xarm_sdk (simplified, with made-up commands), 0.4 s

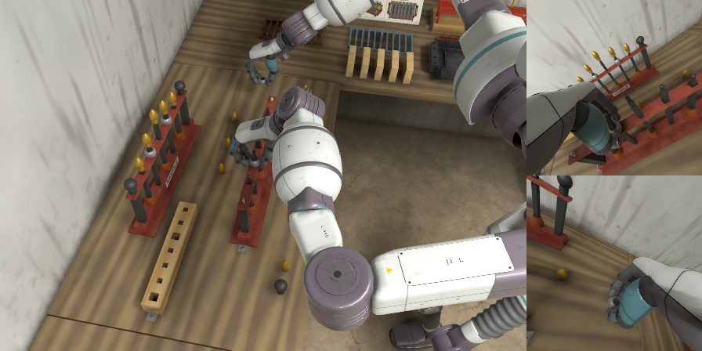R 536 -744 89, 0 0 -100, 80 -59 0, 22, tips 22 36 153, 34 78 155, 9 80 154. L 622 -307 185, 0 0 -100, -94 34 0, 26, tips 21 -34 153, 34 -80 155, 9 -82 154. Camera 724 554 1172, -9 -63 -77, -99 15 0
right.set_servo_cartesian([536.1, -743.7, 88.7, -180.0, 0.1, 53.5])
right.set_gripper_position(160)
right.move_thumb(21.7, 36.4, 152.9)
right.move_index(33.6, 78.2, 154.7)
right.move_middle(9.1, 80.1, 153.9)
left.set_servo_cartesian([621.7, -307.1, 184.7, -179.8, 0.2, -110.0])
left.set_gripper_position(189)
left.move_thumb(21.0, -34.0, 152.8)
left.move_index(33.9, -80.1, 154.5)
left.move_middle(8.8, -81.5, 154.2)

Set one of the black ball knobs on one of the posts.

right.set_servo_cartesian([559.5, -650.2, 161.3, -179.7, 0.0, 59.1])
right.set_gripper_position(50)
right.move_thumb(23.6, 54.2, 147.9)
right.move_index(31.6, 69.1, 151.5)
right.move_middle(8.3, 72.1, 150.8)
left.set_servo_cartesian([622.3, -306.3, 224.2, -179.8, 0.1, -110.0])
left.set_gripper_position(239)
left.move_thumb(21.0, -31.1, 152.8)
left.move_index(33.6, -85.2, 154.5)
left.move_middle(8.8, -85.5, 154.2)
